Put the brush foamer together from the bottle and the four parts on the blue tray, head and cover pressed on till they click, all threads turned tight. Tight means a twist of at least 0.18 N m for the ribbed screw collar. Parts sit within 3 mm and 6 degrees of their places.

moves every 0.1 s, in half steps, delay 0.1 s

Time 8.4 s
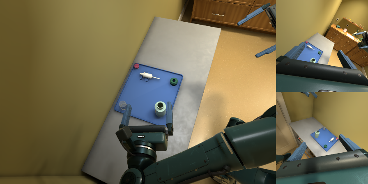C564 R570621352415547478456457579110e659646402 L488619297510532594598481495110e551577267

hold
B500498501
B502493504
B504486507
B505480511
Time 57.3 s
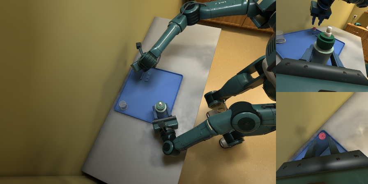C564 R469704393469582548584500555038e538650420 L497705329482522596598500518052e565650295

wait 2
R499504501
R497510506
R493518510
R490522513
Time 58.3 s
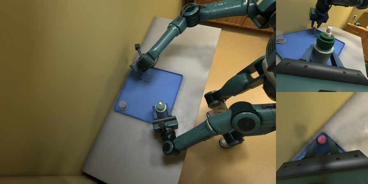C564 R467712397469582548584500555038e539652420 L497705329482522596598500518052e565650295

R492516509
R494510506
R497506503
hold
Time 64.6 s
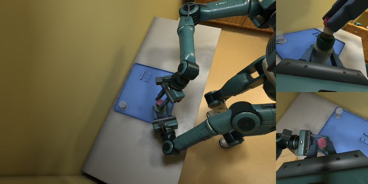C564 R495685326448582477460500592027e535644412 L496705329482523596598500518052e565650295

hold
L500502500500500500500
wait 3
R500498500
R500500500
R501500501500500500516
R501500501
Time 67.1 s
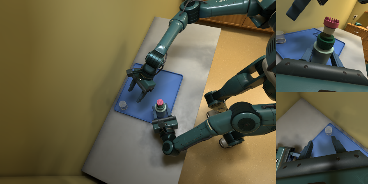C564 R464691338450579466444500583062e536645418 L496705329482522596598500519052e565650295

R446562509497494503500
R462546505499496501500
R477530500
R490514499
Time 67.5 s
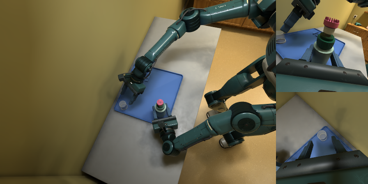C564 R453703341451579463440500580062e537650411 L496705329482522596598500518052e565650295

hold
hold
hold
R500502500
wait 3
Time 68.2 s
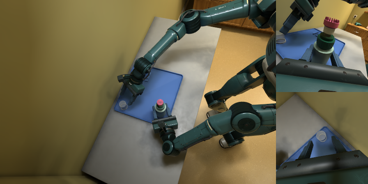C564 R453704340450578463440500580062e537651409 L496705329482522596598500518052e565650295

R497506497
R493512493
R487520487
R481528485
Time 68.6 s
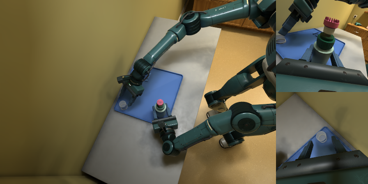C564 R452706339450578463440500580062e537652408 L496705329482522596598500519052e565650295

R480532483
R480532483
R484524487
R490516493
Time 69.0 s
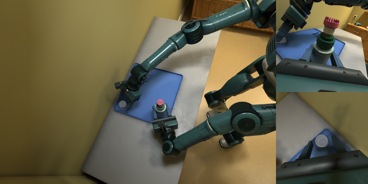C564 R448712336451579462440500580062e537654396 L496705329482522596598500519052e565650295

hold
hold
hold
R500500500499500501466
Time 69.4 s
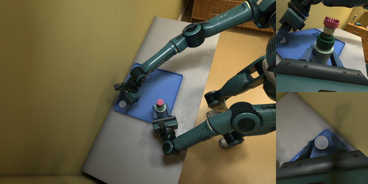C564 R447714335451578462440500580062e538654391 L496705329482522596598500518052e565650295

hold
hold
hold
hold
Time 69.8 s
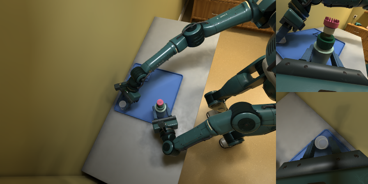C564 R447714335450578462440500580039e538654392 L496705329482522596598500518052e565650295

hold
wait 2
R500492500
R503482500
R511464500
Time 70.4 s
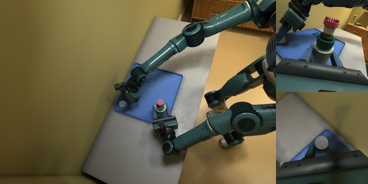C564 R447713335450578462440500580037e538654393 L496705329482522596598500518052e565650295

R524446498
R541430498
R557424496
R569424498
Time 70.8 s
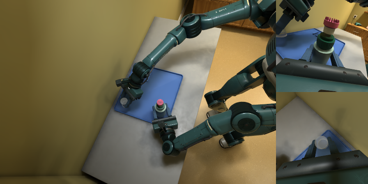C564 R452702335450578462440500580037e536650405 L496705329482522596598500518052e565650295

R579428496501498499500
R583432495
R586436495
R589440495
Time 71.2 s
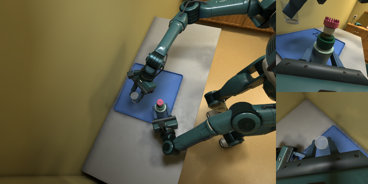C564 R468686334450578462440500580037e536644418 L496705329482522596598500518052e566651295

R592446494
R595458494e503476523
R595470494
R583486495
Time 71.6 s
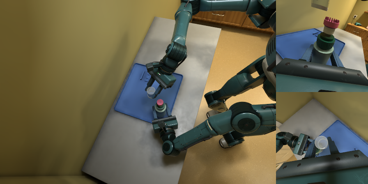C564 R488674333449578462440500580037e537639426 L496705329482522596598500518052e565651295

R566498495
R544508495
R525514497
R513510498
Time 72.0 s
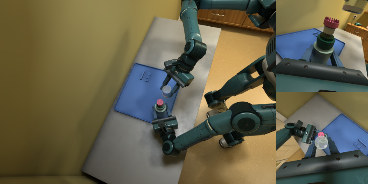C564 R503673332449578462440500580037e538638427 L496705329482522596598500519052e565650295

hold
hold
hold
hold
R494500497
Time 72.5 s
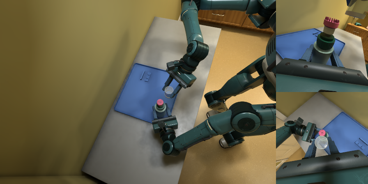C564 R505674332450578462440500580037e538639427 L496705329482522596598500518052e565650295

R491500494
R486500489
R479500485
R473502482
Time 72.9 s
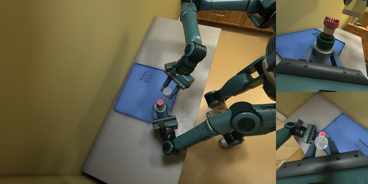C564 R502674330450578462440500580037e537639426 L496705329482522596598500518052e565650295

R470504479
R471510481
R479516485
R484520490
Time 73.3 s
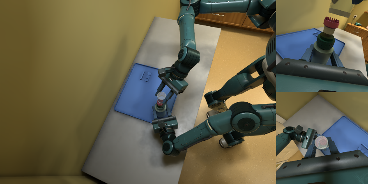C564 R496675326450578462440500580037e536640421 L496705329482522596598500518052e565650295

R491522494
R497522497
R500522500
R500520500
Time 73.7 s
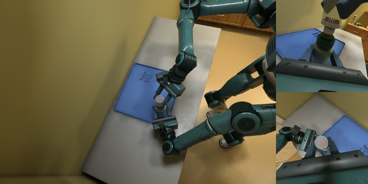C564 R495680325450578462440500580037e536642419 L496705329482522596598500518052e565650295

R500518500
R500512500
R500506500
R500504500
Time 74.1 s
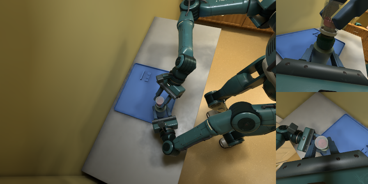C564 R495683325450578462440500580037e536644419 L496705329482522596598500518052e565650295

R500502500
hold
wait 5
R500502500
R500506500
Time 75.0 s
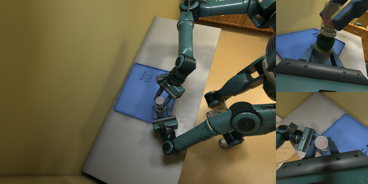C564 R495684325450578462440500580037e537644419 L496705329482522596598500518052e565650295

R500510500
R500512500
R499514499
R499514499
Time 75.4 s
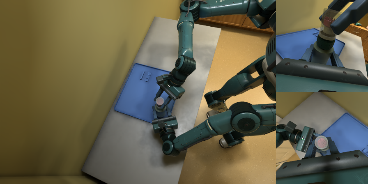C564 R495686325450578462440500580037e537645419 L496705329482522596598500518052e565650295

R499512499
R499514499
R497514500
R497514500
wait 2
R497512500
R497508500
R499504501e499492499
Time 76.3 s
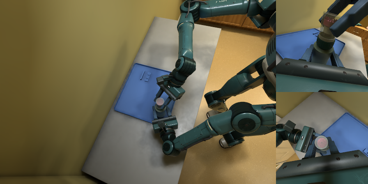C564 R495687325450578462439500580037e537646419 L496705329482522596598500519052e565651295

R499498501
R500496500
R500494500
R500492500
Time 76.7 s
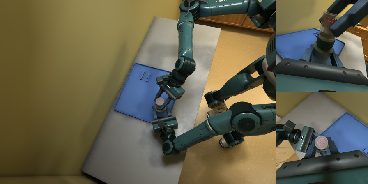C564 R495686325450578462440500580037e537645419 L496705329482522596598499518052e565650295

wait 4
R500496500
R500498500
R500500500
R501500501499500499528 L501504499499500501526
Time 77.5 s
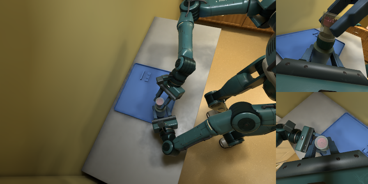C564 R495686325450578462440500580037e537644419 L496705329482522596598499518052e565650295

hold
R501502501
hold
hold
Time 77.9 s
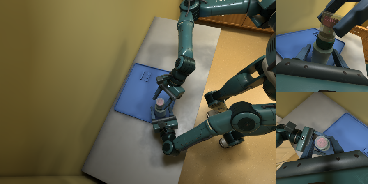C564 R495686325450578462440500580058e537644420 L497705329482523596598500518077e565650295

hold
R501500501
R507494504 L501496490
R514482511 L504492476
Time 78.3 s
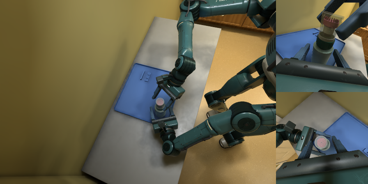C564 R495686325450578462440500580065e537644420 L497705328482523596598500518078e565650295

R526466519 L508484455
R539454529 L510476438
R550444537 L515470425
R557438544 L516466421
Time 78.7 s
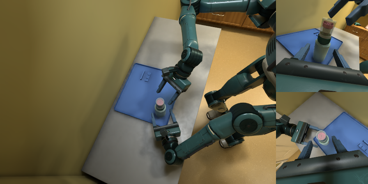C564 R502678330450578462440501580065e537642425 L498701317482523596598500519078e565647293

R554442542 L512468431
R547452535503500500500 L509474448
R533468524 L507486467
R520480517 L503492483
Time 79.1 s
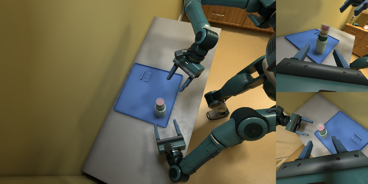C564 R513666339450578462440500580065e540636433 L501695303482523596598500519078e564643288

R509490508
hold
hold
hold
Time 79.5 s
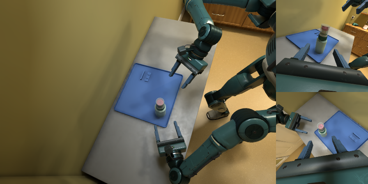C564 R514664340450578463440500580065e540635435 L501694302482523596598500519078e564642287

hold
hold
hold
hold
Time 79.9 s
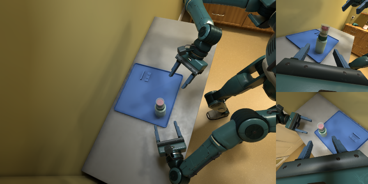C564 R514664340450578463440500580065e540635434 L501694302482523596598500519078e564642287

hold
hold
hold
hold
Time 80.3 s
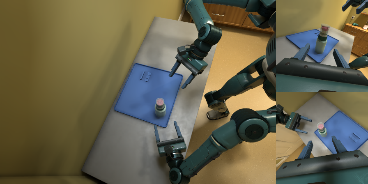C564 R514664340450578463440500580065e540635434 L501694302482523596598500519078e564642287

done
